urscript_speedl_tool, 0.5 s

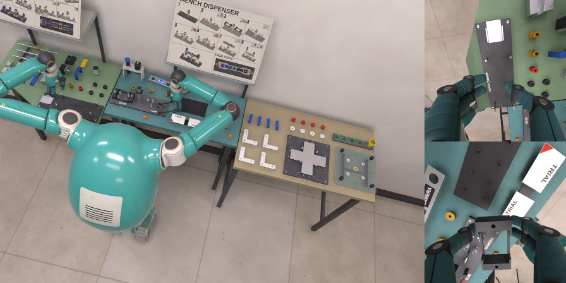R 9 1580 1075, -4 100 0, 32 1 -95, 53, tips 0 -38 145, 12 32 146, -12 32 146. L -561 1513 1058, 0 100 0, 39 -1 92, 30, tips 0 24 146, 12 -23 146, -12 -23 146. Base. Camera 2462, 12 87 48, 99 -13 0

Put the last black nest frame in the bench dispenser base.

speedl(in_tool([-0.078, -0.084, 0.011, 0.01, -0.02, 0.98]), a=5) # right
rq_move(177) # right
set_thumb([0.000, 0.000, 0.000]) # right
set_index([0.000, 0.000, 0.000]) # right
set_middle([0.000, 0.000, 0.000]) # right
speedl(in_tool([0.000, 0.000, 0.000, 0.00, 0.00, 0.00]), a=5) # left
rq_move(195) # left
set_thumb([0.000, 0.000, 0.000]) # left
set_index([0.000, 0.000, 0.000]) # left
set_middle([0.000, 0.000, 0.000]) # left
set_base([0.000, 0.000, 0.000])
